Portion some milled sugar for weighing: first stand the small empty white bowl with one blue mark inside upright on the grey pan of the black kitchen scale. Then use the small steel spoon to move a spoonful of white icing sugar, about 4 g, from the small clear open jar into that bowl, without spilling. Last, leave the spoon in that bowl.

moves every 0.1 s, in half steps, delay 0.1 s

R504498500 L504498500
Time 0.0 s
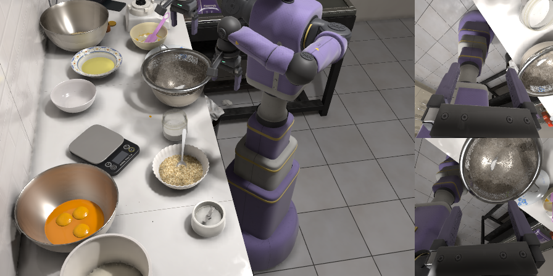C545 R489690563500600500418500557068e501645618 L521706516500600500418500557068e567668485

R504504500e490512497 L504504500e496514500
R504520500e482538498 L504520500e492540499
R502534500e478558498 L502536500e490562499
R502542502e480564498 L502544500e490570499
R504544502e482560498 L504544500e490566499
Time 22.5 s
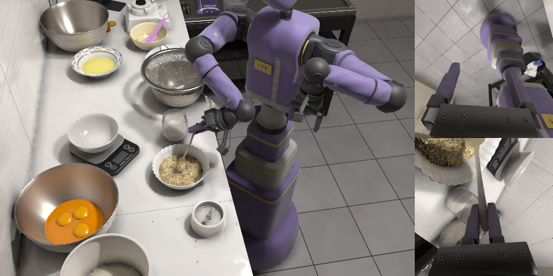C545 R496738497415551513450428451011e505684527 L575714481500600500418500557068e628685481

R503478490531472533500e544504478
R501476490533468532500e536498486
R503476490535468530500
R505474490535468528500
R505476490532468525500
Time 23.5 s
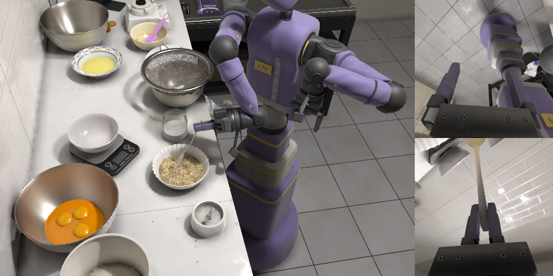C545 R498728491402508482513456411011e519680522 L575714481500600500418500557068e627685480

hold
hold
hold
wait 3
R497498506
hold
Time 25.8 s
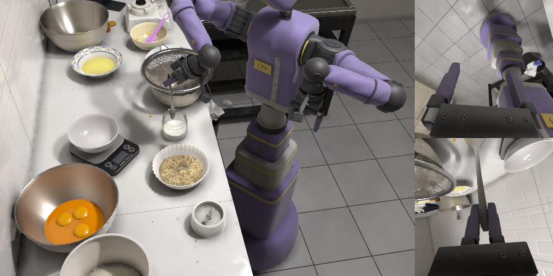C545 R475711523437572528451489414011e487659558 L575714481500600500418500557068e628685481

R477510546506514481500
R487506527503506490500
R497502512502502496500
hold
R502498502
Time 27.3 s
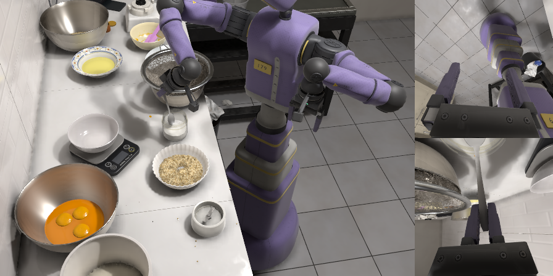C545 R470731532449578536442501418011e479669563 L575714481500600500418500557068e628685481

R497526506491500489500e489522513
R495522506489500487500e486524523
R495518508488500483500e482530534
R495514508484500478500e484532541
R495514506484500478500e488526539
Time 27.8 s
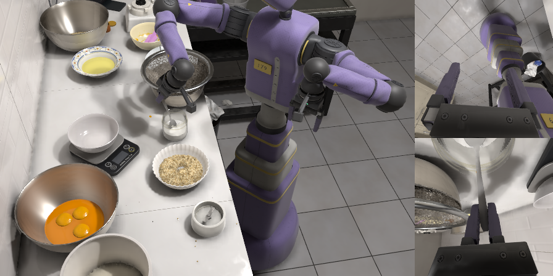C545 R469738533462589527442500418011e475677572 L575714481500600500418500557068e628685481

R497514506484500478500
R500512504484500478500
R498510504484500478500
R495506506484500478500
R493502509484500478500
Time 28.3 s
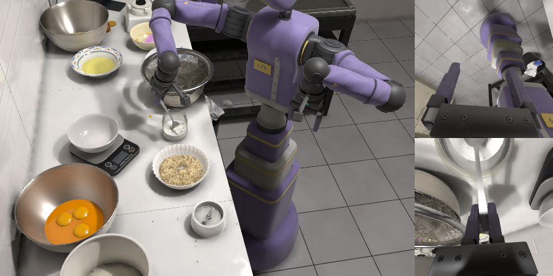C545 R468741534482598513442500418011e473681582 L575714481500600500418500557068e628685481

R489500511484500478500
R487498511484500478500
R487500511482500478500
R489502511482500476500
R489502511482500476500
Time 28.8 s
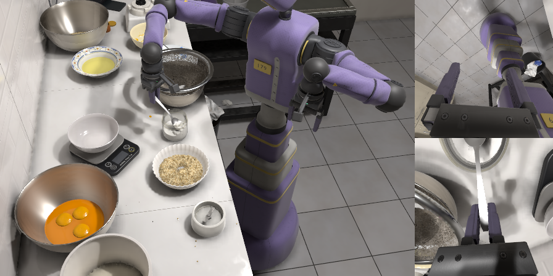C545 R464742536502600498442500418011e474685591 L575714481500600500418500557068e628685480

R491502511482500476500
R493500509483500474500
R493496507483500474500
R493492507482500476500
R497492506486500480500
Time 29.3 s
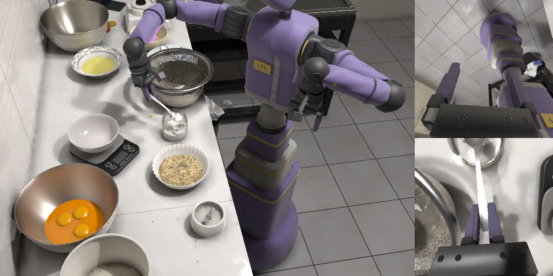C545 R461742538526595482442500418011e475688596 L575714481500600500418500557068e628685480

R500494504489500485500
R502496502493500491500
hold
hold
hold
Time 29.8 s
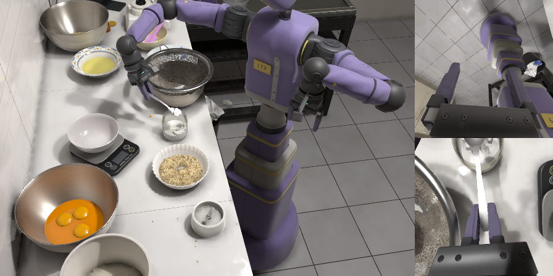C545 R461741539535590475443500418011e475689597 L575714482500600500418500557068e628685480

hold
R504498500
R506498499
hold
R504498500500500498500
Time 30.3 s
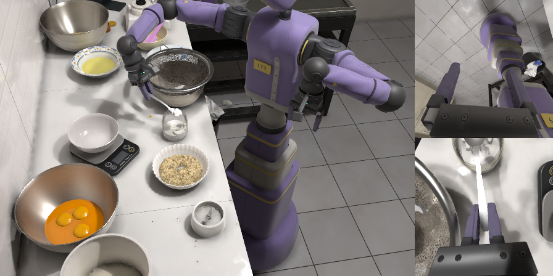C545 R461741538535590475442500418011e475689597 L575714482500600500418500557068e628685480

hold
hold
hold
hold
hold
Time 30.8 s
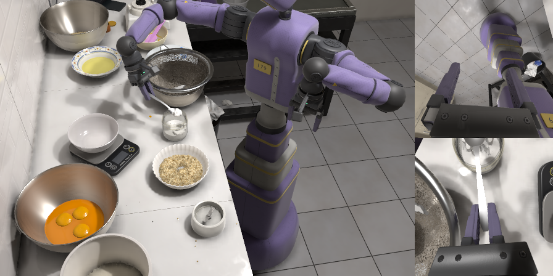C545 R461741538536590475442500418011e475689597 L575714482500600500418500557068e628685480

R498494504500504500500
R491490507500512500500
R483484512500522502500
R476478516500530502500
R474482513502534500500
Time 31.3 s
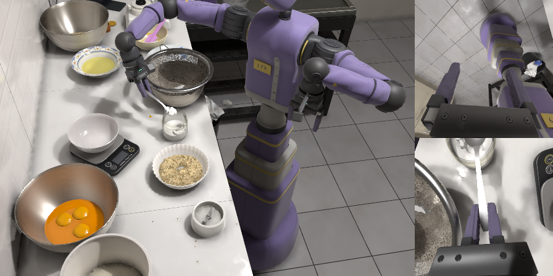C545 R457738540531590470430500428011e476690600 L575714482500600500418500557068e628685480

R475490511502536500500
R475494507502536500500
R477494506502536500500
R479496504502536500500
R482496502502536502500
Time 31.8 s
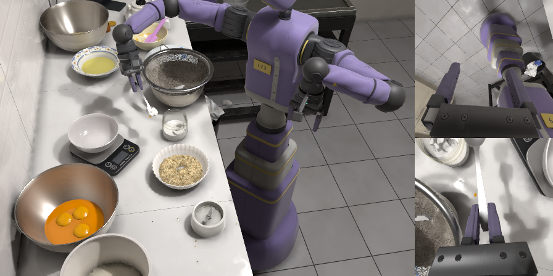C545 R450736542521591463412501453011e477690603 L575714482500600500418500557068e628685480

R482496500502536502500
R482496498502536500500
R482496496502538500500
R483496494502536502500
R485496490502536500500
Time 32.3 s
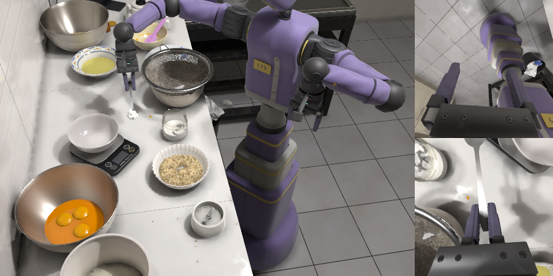C545 R444736542506592461401501487011e477690604 L575714482500600500418500557068e628685480

R485496488502536500500
R483496486502536500500e496488483
R484496484502536502500e494486479
R484496482504536502500e494488475
R486498482506536505500e491488469
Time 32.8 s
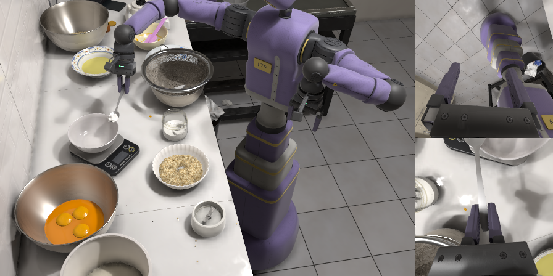C545 R439735538492593463402501522011e476688601 L575714482500600500418500557068e628685481

R490498481515530510500
R498500482525524515500
R506502483534520520500
R512504483542514524500
R512500483543506529500
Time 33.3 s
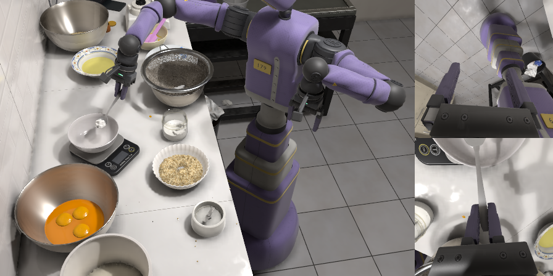C545 R437736532473596489412480543011e474684591 L575714482500600500418500557068e628685480

R509496487543500529500
R509492489543496529500e502496424
R509492489545492531500
R509492489545488531500
R509490489543488529500e513510431
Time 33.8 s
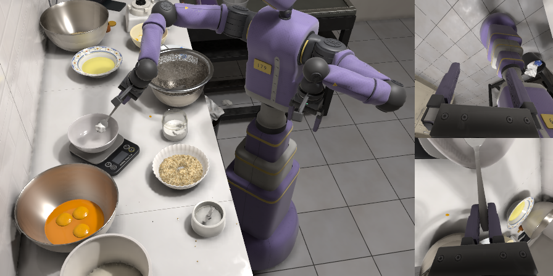C545 R439735528444577529424438520011e474680568 L575714481500600500418500557068e628685481

R507490489544486527500
R505490488544484525500
R505488488544484525500
R505488488546482523500
R503490490546480521500
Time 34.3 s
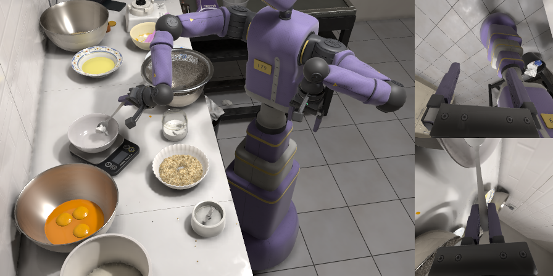C545 R440733524424548544440422483011e478683555 L575714481500600500418500557068e628685481

R501490490544478519500
R501490490545476517500
R501490490545476517500
R501492490543476514500e510522481
R503494490541478512500e505524490
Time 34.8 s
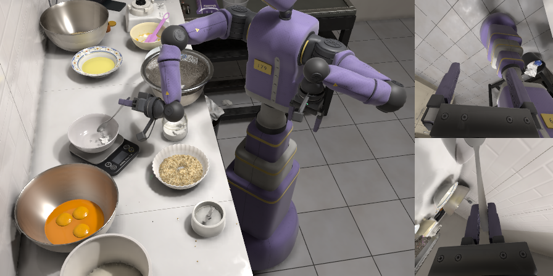C545 R440730520409515540462431439011e483686546 L575714481500600500418500557068e628685481

R503496494531484509500e503522494
R500498496517490506500
R500498500508494503500
hold
hold
